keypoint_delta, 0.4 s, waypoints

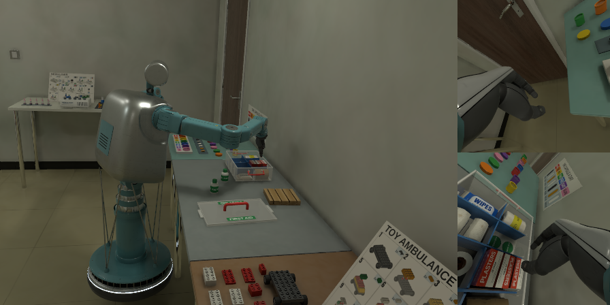R 220 593 1909, 17 99 -1, 16 -1 99, 19, tips 15 23 124, 15 69 125, 7 44 74. L -418 591 2641, 1 100 0, -67 1 -74, 12, tips 15 -28 124, 15 -66 126, 6 -43 74. Base. Camera 1482, 2 30 95, 100 -7 0

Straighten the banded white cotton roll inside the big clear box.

R493502529481503504500502488t501503500i500497500m499500500 L500500500503500504497500497t500500500i500500500m500500500
